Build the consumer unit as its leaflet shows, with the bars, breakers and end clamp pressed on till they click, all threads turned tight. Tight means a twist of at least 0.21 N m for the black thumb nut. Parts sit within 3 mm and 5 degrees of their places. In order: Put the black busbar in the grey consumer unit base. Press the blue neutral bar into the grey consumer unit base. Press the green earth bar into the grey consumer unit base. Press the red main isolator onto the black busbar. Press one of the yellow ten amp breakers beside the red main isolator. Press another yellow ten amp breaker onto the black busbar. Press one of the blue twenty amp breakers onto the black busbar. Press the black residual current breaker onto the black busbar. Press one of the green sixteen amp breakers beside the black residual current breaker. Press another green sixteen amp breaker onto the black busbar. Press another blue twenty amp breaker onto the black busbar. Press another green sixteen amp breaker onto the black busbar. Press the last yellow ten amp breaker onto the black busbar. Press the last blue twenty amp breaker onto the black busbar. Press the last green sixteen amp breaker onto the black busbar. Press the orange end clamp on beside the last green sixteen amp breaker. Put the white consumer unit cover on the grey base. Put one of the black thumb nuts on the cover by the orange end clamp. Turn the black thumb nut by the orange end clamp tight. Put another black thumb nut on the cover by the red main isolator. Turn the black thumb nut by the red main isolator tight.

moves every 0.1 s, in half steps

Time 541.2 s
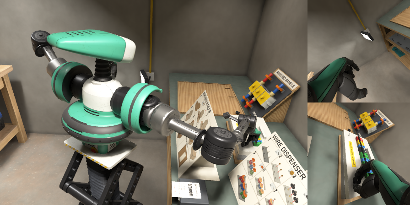C530 R617683475500600501572500570019t515530624i524564625m506563624r490540561l479539555e552617391 L440646585500600500502500400038t515490624i516417626m507456574r490459566l479461559e357581544

R498498501500560500500t502514496i498490498m500493498r500500497l500500498
R498498501500568500500l500501498
R500500500500572500500t501510497i499493498m500495498r500501497l500501498
R500500500501582502500t501508498i499494498m500495498l500501498
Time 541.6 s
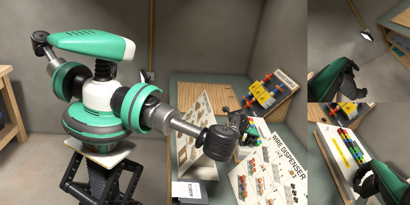C530 R617683475500600500596500529020t515529624i524564626m506564625r491541557l479540552e554616393 L440646585500600500502500400038t515490624i516417626m507456574r490459566l479461559e357581544

R500500500501590502500t501506499i499495499m500497499
R501500502501604502500t501506499r499501499l500501499
R503500501500614500500t501507498r499502499e549492592
R502500499500620500500t502509498
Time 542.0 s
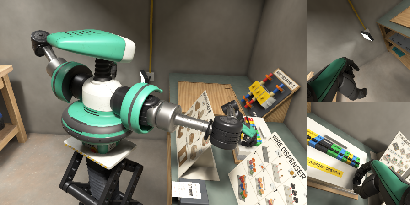C530 R617683475501600501590500457021t514527624i524563626m506563625r490542556l478541551e562615406 L440646585500600500502500400038t515490624i516417626m507456574r490459566l479461559e357581544

R502500499498622501500m500497499e538488611
R502500499498622501500t502511497
R502498499500622500500t502510497
R502500499501622502500t502510498e511506596
